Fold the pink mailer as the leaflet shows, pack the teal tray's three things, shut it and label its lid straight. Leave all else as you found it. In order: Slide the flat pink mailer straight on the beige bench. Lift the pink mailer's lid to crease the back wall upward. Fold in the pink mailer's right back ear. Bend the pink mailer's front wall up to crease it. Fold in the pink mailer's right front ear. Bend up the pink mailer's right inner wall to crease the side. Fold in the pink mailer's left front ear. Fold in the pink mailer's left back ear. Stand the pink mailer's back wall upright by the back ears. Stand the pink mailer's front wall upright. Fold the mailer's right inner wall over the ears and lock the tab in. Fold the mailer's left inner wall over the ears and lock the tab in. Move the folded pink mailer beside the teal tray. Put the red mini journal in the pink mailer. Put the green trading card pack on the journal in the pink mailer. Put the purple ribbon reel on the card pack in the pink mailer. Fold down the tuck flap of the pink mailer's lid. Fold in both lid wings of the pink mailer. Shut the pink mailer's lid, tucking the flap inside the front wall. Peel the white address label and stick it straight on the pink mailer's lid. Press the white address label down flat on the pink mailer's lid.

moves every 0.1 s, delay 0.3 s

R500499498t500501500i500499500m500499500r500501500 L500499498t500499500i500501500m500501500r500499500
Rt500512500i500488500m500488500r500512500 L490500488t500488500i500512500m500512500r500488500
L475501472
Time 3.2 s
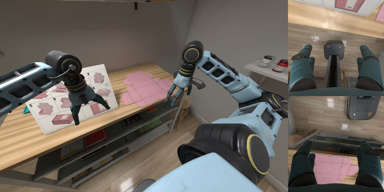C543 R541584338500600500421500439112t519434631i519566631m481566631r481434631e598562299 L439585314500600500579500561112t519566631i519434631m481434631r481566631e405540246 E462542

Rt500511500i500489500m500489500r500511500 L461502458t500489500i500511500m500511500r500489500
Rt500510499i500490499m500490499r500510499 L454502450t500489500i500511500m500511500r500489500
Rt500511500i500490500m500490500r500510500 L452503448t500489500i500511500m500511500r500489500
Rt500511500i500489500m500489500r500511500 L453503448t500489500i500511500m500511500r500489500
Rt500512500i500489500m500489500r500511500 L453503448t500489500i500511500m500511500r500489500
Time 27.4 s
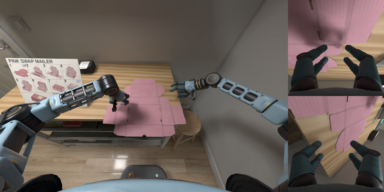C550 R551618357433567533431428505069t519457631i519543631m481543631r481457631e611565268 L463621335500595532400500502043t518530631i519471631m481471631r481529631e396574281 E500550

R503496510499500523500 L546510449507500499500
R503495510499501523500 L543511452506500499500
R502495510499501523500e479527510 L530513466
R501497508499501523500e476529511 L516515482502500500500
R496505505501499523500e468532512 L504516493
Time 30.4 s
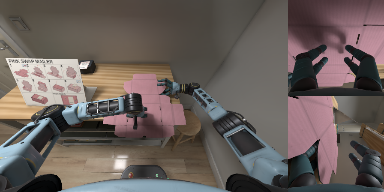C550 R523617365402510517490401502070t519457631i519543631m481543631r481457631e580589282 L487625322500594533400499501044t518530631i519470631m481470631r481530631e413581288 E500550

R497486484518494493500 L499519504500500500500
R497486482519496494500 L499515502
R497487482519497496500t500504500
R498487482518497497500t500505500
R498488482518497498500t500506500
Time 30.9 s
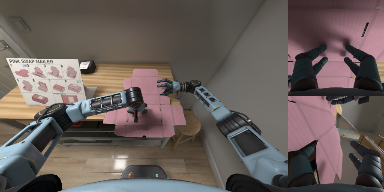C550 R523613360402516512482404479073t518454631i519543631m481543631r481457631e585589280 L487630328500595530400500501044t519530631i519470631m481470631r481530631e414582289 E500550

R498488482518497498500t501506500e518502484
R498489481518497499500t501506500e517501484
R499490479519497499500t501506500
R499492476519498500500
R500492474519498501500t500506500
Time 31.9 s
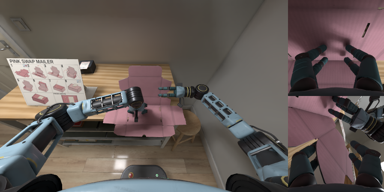C550 R522605343402513514481429432069t519458631i519543631m481543631r481457631e598592264 L487630328500596529400500501044t519531631i519470631m481470631r481530631e414582289 E500550

R500504495505500500500t500501500i500489500m500488500r500512500e502501495
R501506515492499501500i500489500m500488500r500512500e494498515
R502507532482499501500t500500501i500488500m500488500r500512500 Lt500498500i500499501
R502508538479500500500t500504500i500497499m500497499r500503499
R501508535478501499500t500515499i500484496m500484496r500516496
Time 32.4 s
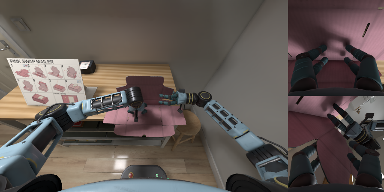C550 R522606336402509516481445418062t519458631i519537631m481536631r481464631e602595255 L487630328500596530400500502044t519531631i519470631m481470631r481530631e414582290 E500550

R499508530478501498500t500527494i500469488m500469488r500531488
R499508527478502497500t500533490i500459480m500460480r500540480 Lt500498501
R499508526479503497500t500524492i500470484m500470484r500530484
R499510523480504496500t500497503i500520508m500517507r500480508 Li500499502
R499510521480506495500t500493505i500530514m500521508r500474509
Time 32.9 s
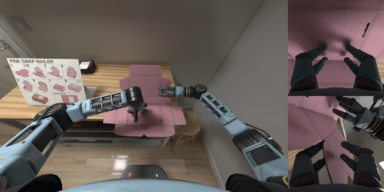C550 R523609349402513513482424438022t519474629i519513626m481513626r481488626e595593267 L487630328501596529400500502044t519530631i519470631m481470631r481530631e414582289 E500550

R499512519480507494500t500493505i500534514m500524508r500471509
R499514517482508493500t500496502i500516504m500513503r500487503
R507513509490508489500i500505501m500502500r500499500
R514512499498507484500t499500500m500496499r500505499e523488491 Li500499501
R521511493504507480500t500502499 L499511501
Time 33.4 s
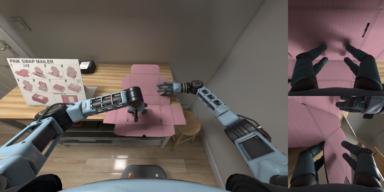C550 R523615359404524515472410466037t519472632i519526631m481530632r481469632e589590277 L487630328501596530400500502044t519530631i519470631m481470631r481530631e414582289 E500550

R523511489507506479500m500497499
R523511488508506478500
R521508487507506478500
R510494478505507478500t500501500
R497479470503508479500
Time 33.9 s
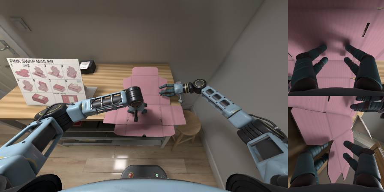C550 R531620357416548525446422467036t519474631i519526631m481526631r481474631e600584271 L487630328500596530400500502044t519530631i519470631m481470631r481530631e414582289 E500550

R485476470502508483500 Lt499498500
R477480477502507487500t500501499 Li500499501
R473486484503506489500
R470490488504506489500
R461497492508507488500 Lt500498500i500499501
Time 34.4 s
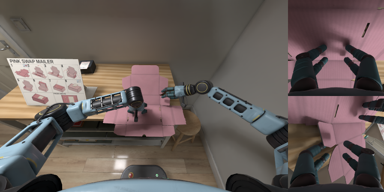C550 R530615347436567537423443471036t519474632i519526631m481525631r481474631e610574265 L487630328501596530400500501044t518530631i519470631m481470631r481530631e414582290 E500550

R454505498513508487500t500502500
R452514508516509488500
R457520515517508490500
R471517514512506494500t500502500
R485508508 Li500499501
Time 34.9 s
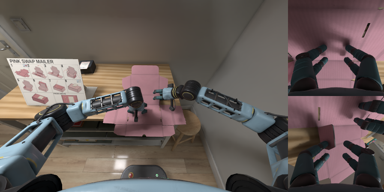C550 R515615344453572552412462473036t518474631i519526631m481525631r481474631e603577273 L487630328501596530400500501044t518530631i519470631m481470631r481530631e414582289 E500550

R496490504498502498500
R501474501491502498500
R503462501487502498500e496475518
R502460501486502498500t500499500 Lt501499501
R501470500490501499500
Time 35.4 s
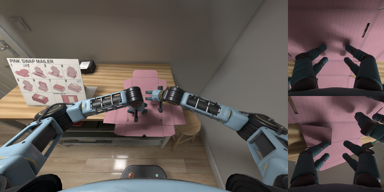C550 R508616348461569560408469475034t518476631i519526631m481525631r481474631e596582277 L487630328501596530400500501044t518530631i519470631m481470631r481530631e414582289 E500550

R500484500494500499500
hold
hold
hold
Li500500502
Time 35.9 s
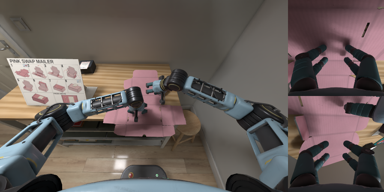C550 R509604347463578550407468482035t518475631i519526631m481525631r481474631e595574283 L487630328500596530400500502044t519530631i519470631m481470631r481530631e414582289 E500550

hold
R500501502
hold
R500502502
hold
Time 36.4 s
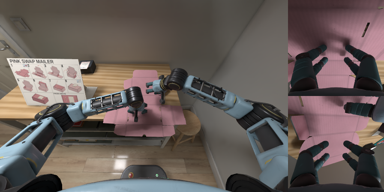C550 R509604348463578550407468482035t518475631i519526631m481525631r481474631e595574283 L487630328501596530400500502044t519530631i519470631m481470631r481530631e414582289 E500550

R499501501
hold
Lt500499501
R500500499500499499500 Li500499501
R505501484498494491500 L499511501500499501500
R510502465495488482500 L499511501497500500500
R513503451493483475500 L499511501496500500500
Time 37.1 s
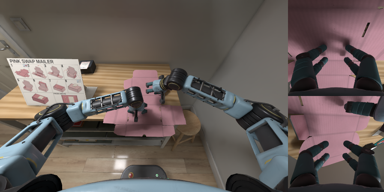C550 R509604348463578550407468482035t518475631i519526631m481525631r481474631e594574283 L487630328501596530400500502044t519530631i519470631m481470631r481530631e414582289 E500550

R515503445492480471500 L499511501495500500500
R515503443492480469500 L499510500495500500500
R515503442491480469500 L499510500495500500500
R515503442491480469500 L499510499495501500500
R514504442492479469500e485485515 L500510499495501500500t501500500
